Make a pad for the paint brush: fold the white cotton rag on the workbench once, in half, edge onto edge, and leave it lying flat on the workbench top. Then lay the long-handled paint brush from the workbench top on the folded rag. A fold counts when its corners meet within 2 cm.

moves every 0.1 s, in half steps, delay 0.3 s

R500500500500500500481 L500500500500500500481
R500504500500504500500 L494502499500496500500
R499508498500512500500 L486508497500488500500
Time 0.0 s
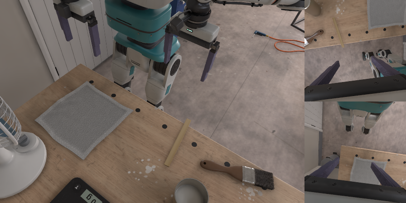C552 R445624407500600500582500443128e387566455 L533624381500600500418500557128e604567403

R500512496500518500500 L481510493500484500500
R498514494500520500500 L478510492500482500500e481534463
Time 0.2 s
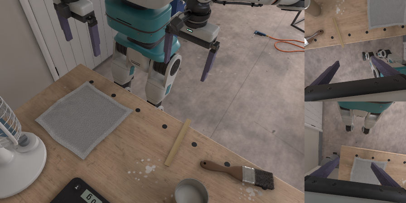C552 R445625407500600500582500443128e387566455 L533624381500600500418500557128e604567403

R498518494500522500481 L477514494500478500481e484484482
R497522492500528500500 L467518490500472500500e477418498
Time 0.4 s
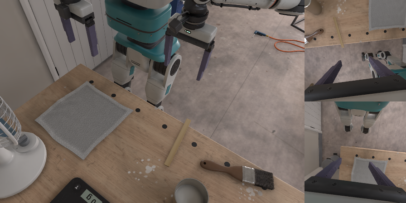C552 R445626407500600500577500437109e387566455 L531625381500600500414500551109e602572398

R497526492500532500500 L457520489500468500500e464388499
R496528493500534500500 L455522489500468500500e452402493
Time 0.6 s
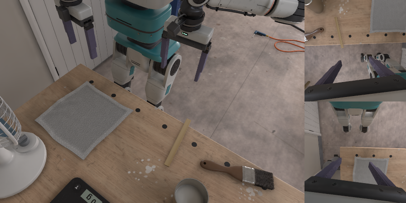C552 R444628406500600500572500430090e387567454 L528627380500600500410500543090e601571396

R496534491500542500480 L445528485499460503480e436418482
R496546486500556500500 L429536479499446503500e412424466
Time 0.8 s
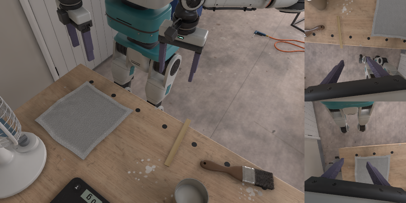C552 R444630406500600500565500424090e387567454 L525628379501600500406501535090e599565396

R495554484499566498481 L414544474501436502481
R493558485499570498500 L409548473499432503500
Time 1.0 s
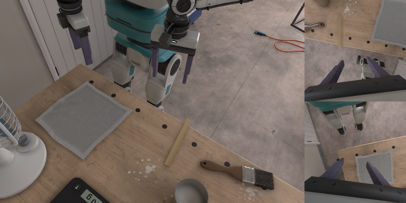C552 R444634404500600500550501413070e387569453 L518632377501600500402501518071e589549393

R494558487500570500482 L411552476499432503482e392488451
R498558489498570501500 L417556478499432503500e411526443
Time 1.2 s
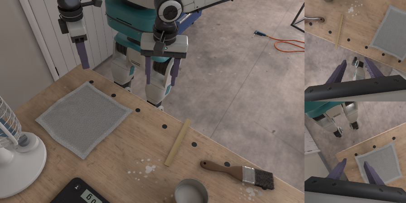C552 R443641403500600500526500404051e387571453 L509637374501600500400501494052e576541388

R500556493498564501500 L431564478499436503500e431546445
R500552496500556500500 L451570484499444503500e447550455
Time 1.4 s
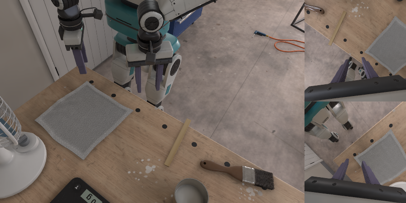C552 R443646402500600501506501400041e387573452 L501641372501600500403501475042e569538385

R499542498500542500500 L472566490498458501500e460538471
R499528498500522500500 L488548493498478501500
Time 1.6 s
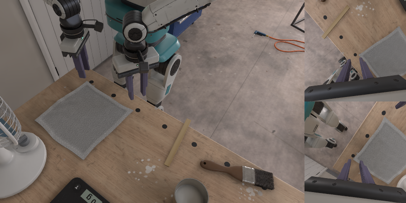C552 R442652401500600500480500402033e388576452 L492647370501600501413501452034e558541379

R500516500 L497528495
R500506500 L502512499499498503500
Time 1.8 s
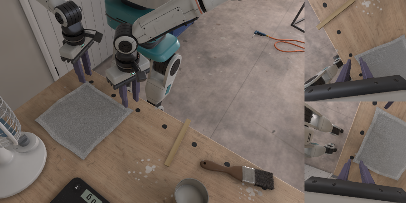C552 R442658400500600501461501408033e388578451 L488655369501600501423501436034e552546374

hold
hold
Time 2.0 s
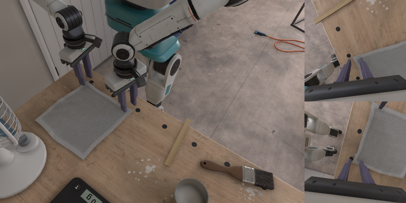C552 R442660400500600501456501410033e388581451 L487660368501600500427501431034e548549371

hold
R500512500497500499500 L500512500
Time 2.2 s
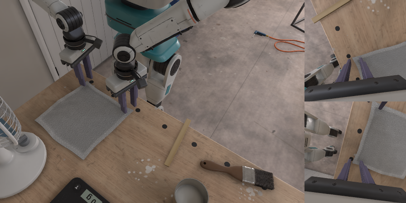C552 R442661400500600501456501410033e388581451 L487661368500600501428500431034e548550371

R500524500 L500522500497500499500
R501524502 L500522500
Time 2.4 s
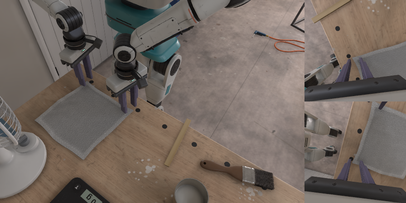C552 R442661400500600501456500410033e388581451 L487661368500600500428500431034e548549372

R500516500 L500518500
R499508498 L499510498
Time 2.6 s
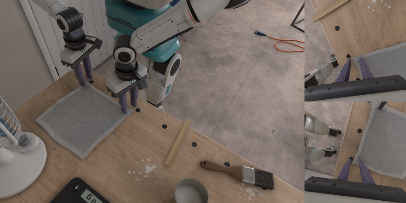C552 R442663400500600499456500410033e388582451 L487663368500600500428500431034e547550371

R498506494500500500489 L495504496500500500490
R496506491 L493506493
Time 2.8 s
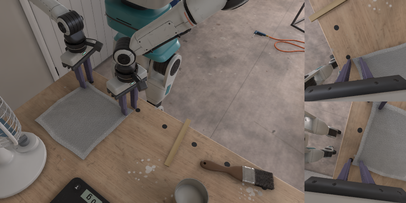C552 R442665400500600499456499410033e388583451 L487665368500600499428499431033e546551371

R493506490502500499478 L492506491502500499478
R493506490 L492504491
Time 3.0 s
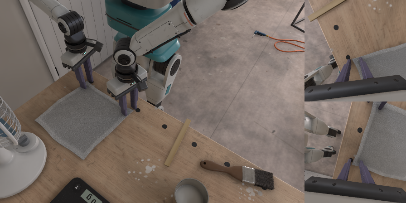C552 R442665400500600499456499410033e388583451 L487665368500600499428499431033e545551371

R492506488500500500467 L492506491502500499467
R496506493 L497506495
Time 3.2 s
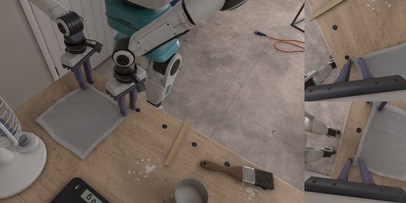C552 R442665399500600499456499410033e389583450 L486665367500600499428499431033e545551370

L501506497
hold
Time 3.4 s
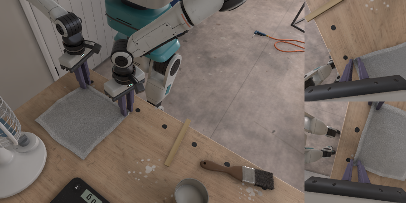C552 R441665397500600499456499410007e389583450 L484665366500600499428499431009e544551370

hold
R498486497 L498486497500500500500
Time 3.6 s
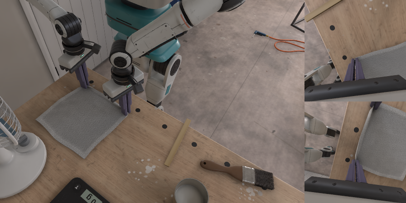C552 R441665397500600499456499410004e389583450 L484665366500600500428500431004e544552370

R496466493 L496466493
R487446484499500503500 L487446484498500504500
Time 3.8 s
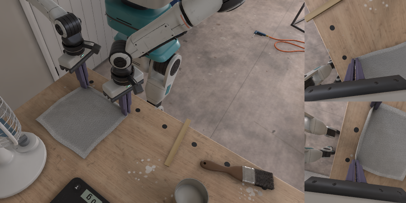C552 R441665397500600499456499410004e389583450 L484665366500600500428500431004e544552370

R478434474498500504500 L477434472497500509500
R466438458496500505500 L469438456496500512500
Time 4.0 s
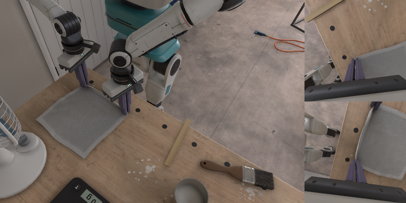C552 R440661396500600499456499410004e389581450 L484661365500600500428500431004e545550371

R457448444493500504500 L459448443495500515500
R451464434492500505500 L452464433495500518500
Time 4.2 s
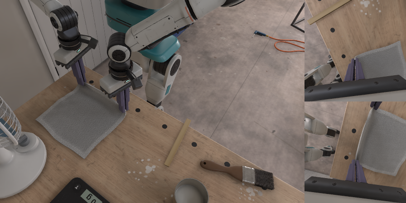C552 R438654393499600498456498410004e389578450 L481654362496600498428496431004e548548372

R445480429493500507500 L447478429493500519500
R443500427493500507500 L446498428493500519500
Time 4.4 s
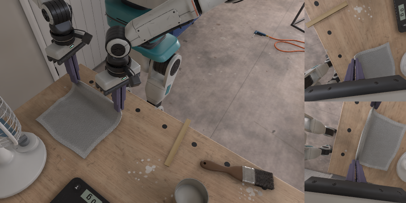C552 R434648387498600496456495410004e390575450 L477648356491600497428491431004e549548373

R446516430490500507500 L447516429493500519500e485536481
R451534439490500507500 L453532435493500519500
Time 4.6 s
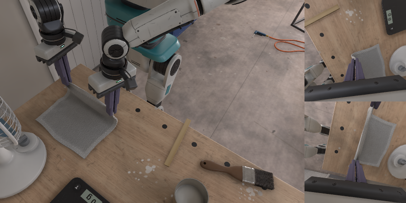C552 R429646381496600494456493411004e391574449 L473646350486599495429486431004e549548372

R458548446493500507500 L461546444494498516500
R470556460494500506500 L472554461493500512500
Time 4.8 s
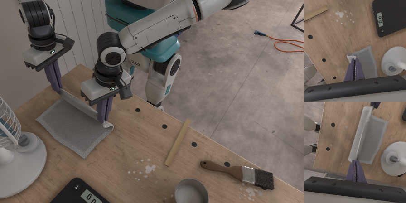C552 R422647372494599490456489411004e395576446 L465647341477597493430479432004e546553370

R481556474495500503500 L484554475495500508500
R490544488 L491542487e482516495
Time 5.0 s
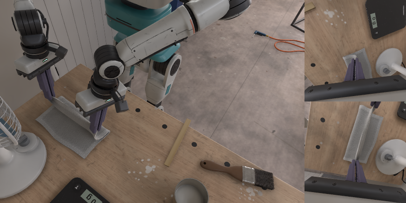C552 R417652366492599488457486411004e397579444 L461652334472595491432473432004e544558367

R495530496 L497530495e486502500
R498516501 L500514500498500501500e493498500
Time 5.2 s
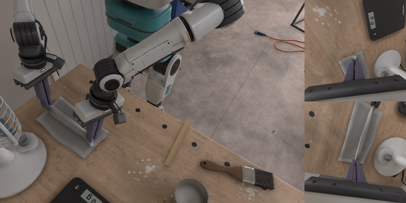C552 R415658362491599487457484411004e399583443 L459657331469594490433470432004e542561366

hold
L502500499
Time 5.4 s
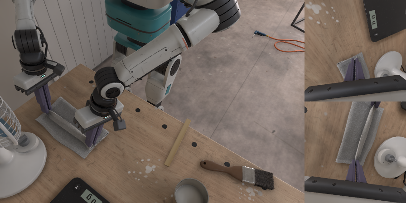C552 R415661362491599486457483411004e399584443 L458661331468594489433470432004e540562366

L502502499
R499500498500500500530 L502502499500500500530
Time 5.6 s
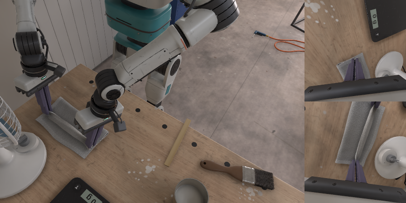C552 R415662362491599486457483411004e399585443 L458661331468594489433469432004e540562366

L502498499
R500498500500500500534 L500494500500500500534
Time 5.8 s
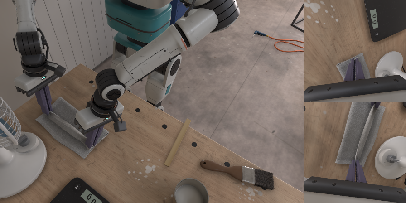C552 R415662362491599486457483411004e399585443 L458661331468594489433469432004e540562366

R500494500 L500490500
R501488502 L501482502
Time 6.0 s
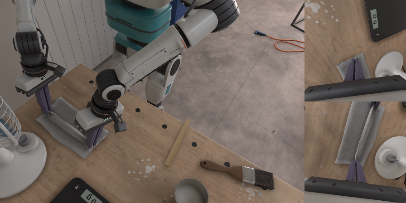C552 R415662362491599486457483411004e399585443 L459661331468594489433469432012e540562366

R502472503 L504460500
R500456507502500499500 L513438499
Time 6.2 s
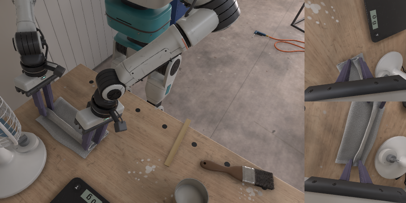C552 R414661362491599486457483411038e399584443 L459660331468594489433469432038e540561366

R498446523505500497500 L543430496499498498500
R499442539507500496500 L576436492501494497505
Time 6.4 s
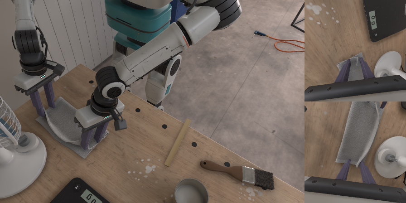C552 R415659362491599486457483411038e399583443 L459656331468594489433469432038e542559367

R499450553507500496500 L598458487501490494500
R496464564507500496500 L610480486503486493512
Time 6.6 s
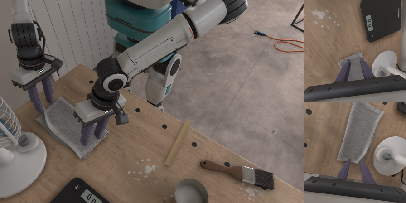C552 R414653365492599488457485411038e397580444 L463648330468594488433469432038e547555369

R496476572507500496500 L613492487502486492500
R496482574507500496500 L615494486502484492508e578512526
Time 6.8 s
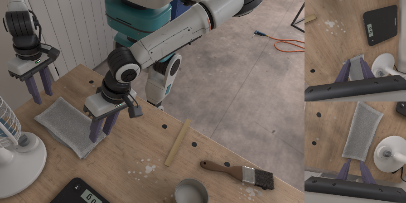C552 R414647370493599490456488411038e393576448 L474643329470595487435470430043e556553371

R497486576508500495500 L615494483502484492500e578520528
R498488575508502495500 L615494483502484492507
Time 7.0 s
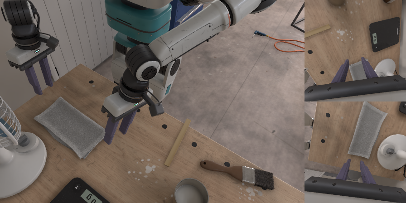C552 R414644376494599491456490411038e390575450 L483642328472595487438472427050e560553373

R497490569508500495500e469486541 L616494485501484490500
R496490560507500496500 L615494486501484490508
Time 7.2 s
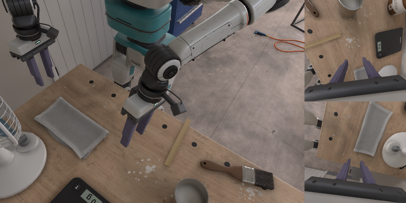C552 R413643384496600493456492410038e384574455 L496641326475596486442474423058e570554376

R498492544505500497500 L613494484502484492500
R498494527505500497500 L606496484502486492507
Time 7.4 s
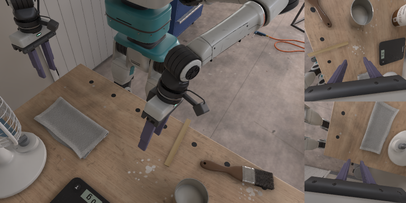C552 R413641394498600496456496410038e378572463 L512640324480597484447476419065e582559381

R499498513 L582498487502488492500
L557498492500492493500
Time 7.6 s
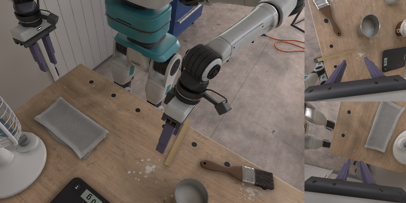C552 R413640399499600498456498410038e376571466 L524640323483597484451478416073e589563385

L530498495
L511500498501498497500
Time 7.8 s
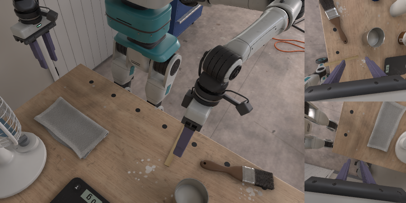C552 R412639401500600499456499410038e375571467 L533639322486598484454479413080e593567388

hold
hold
